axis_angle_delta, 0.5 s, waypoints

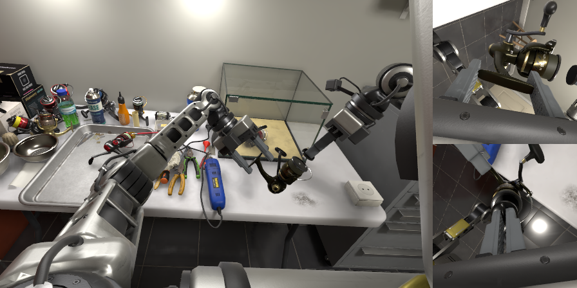R 442 -123 267, 5 43 -90, 71 -65 -27, 5. L 476 -13 189, -37 -72 -59, -13 -59 80, 63. Camera 36 144 579, 79 -7 -61, -1 -100 10

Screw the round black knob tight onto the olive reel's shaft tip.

right position: 0.0 0.6 -2.4; rotation: -0.15 0.48 -0.86 0.2; gripper: 0.0
left position: 0.0 0.0 0.0; rotation: -0.59 -0.76 0.27 1.0; gripper: 5.3
